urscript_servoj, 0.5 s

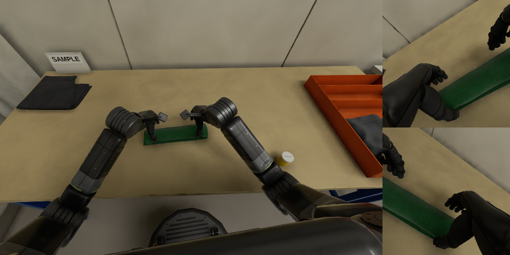R joints 25 16 -30 112 15 -87 37, 470 -86 56, -1 18 -98, 100 5 0, 75, tips 15 2 124, 21 92 126, 4 92 125, -13 92 122, -27 90 109. L joints 27 19 -34 112 16 -86 41, 470 82 56, -1 -16 -99, -100 5 0, 75, tips 15 -2 124, 21 -92 125, 4 -92 125, -12 -92 122, -28 -94 108. Torso joints 305. Base. Head -8 52. Camera 81 -10 587, 58 -9 -81, -14 -99 0
servoj([0.4290, 0.2784, -0.5168, 1.9625, 0.2550, -1.5103, 0.6396]) # right
rq_move(56) # right
set_thumb([0.015, 0.002, 0.124]) # right
set_index([0.021, 0.092, 0.126]) # right
set_middle([0.004, 0.092, 0.125]) # right
set_ring([-0.013, 0.092, 0.122]) # right
set_little([-0.027, 0.090, 0.109]) # right
servoj([0.4792, 0.3296, -0.5978, 1.9564, 0.2826, -1.5030, 0.7182]) # left
rq_move(55) # left
set_thumb([0.015, -0.002, 0.124]) # left
set_index([0.021, -0.092, 0.125]) # left
set_middle([0.004, -0.092, 0.125]) # left
set_ring([-0.012, -0.092, 0.122]) # left
set_little([-0.028, -0.094, 0.108]) # left
set_torso([0.305])
set_base([0.000, 0.000, 0.0000])
set_head([-0.1400, 0.9089])

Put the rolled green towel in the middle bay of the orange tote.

servoj([0.4077, 0.2806, -0.5229, 1.9420, 0.2432, -1.4694, 0.6374]) # right
set_index([0.021, 0.091, 0.125]) # right
set_little([-0.028, 0.093, 0.108]) # right
servoj([0.4562, 0.3330, -0.6040, 1.9383, 0.2695, -1.4640, 0.7166]) # left
set_ring([-0.013, -0.092, 0.122]) # left
set_little([-0.028, -0.093, 0.108]) # left
set_base([0.000, 0.000, -0.0002])
